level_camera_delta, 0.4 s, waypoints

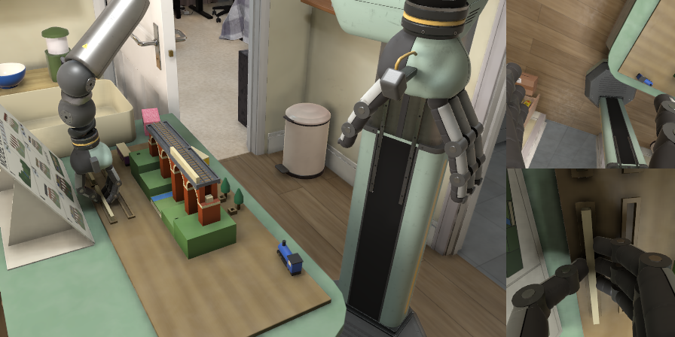R -351 694 980, 7 100 4, 87 -9 49, 2, tips 0 -10 145, 23 10 146, 0 10 147, -23 10 146. L 181 285 491, 0 100 0, -76 0 65, 126, tips 0 76 145, 23 -74 147, 0 -74 147, -23 -74 147. Base. Camera 729, 1 53 85, 100 -2 0

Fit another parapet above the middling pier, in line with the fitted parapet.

R500492499500500500498t500520490i500490496m500487495r500490496 L500500500500500500500 B500500500
